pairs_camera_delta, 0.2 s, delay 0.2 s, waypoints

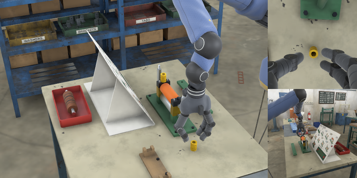R 216 166 1524, 3 84 54, 94 -20 26, 37, tips 0 -30 177, 15 29 178, -15 29 178. Base. Camera 1034, -3 -84 -54

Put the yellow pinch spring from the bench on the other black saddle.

position x=+1 y=+25 z=+15 rotation rx=+0.1 ry=+0.1 rz=-0.2 grip=-1 thumb thumb_x=+0 thumb_y=+0 thumb_z=+0 index index_x=+0 index_y=-1 index_z=+1 middle middle_x=+0 middle_y=-1 middle_z=+0 | base forward=+0 left=+0 turn_left=+0.0
